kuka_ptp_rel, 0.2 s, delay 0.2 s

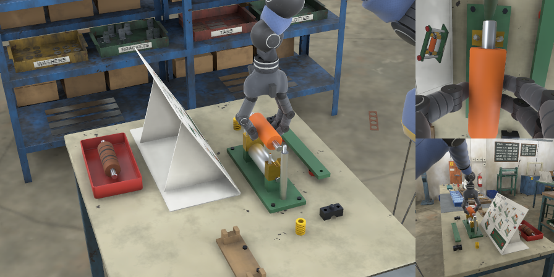R joints 135 35 -123 121 -68 27 0, 643 -175 146, 1 0 -100, -99 17 -1, 35, tips 0 -29 176, 15 29 178, -15 29 178. Torso joints 517. Base. Camera 1438 1013 1034, -39 -75 -54, -87 48 -3

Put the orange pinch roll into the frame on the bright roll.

PTP_REL {A1 -1.17, A2 0.05, A3 -0.12, A4 0.38, A5 0.41, A6 -1.37, A7 0.40}
GRIP(20.2)
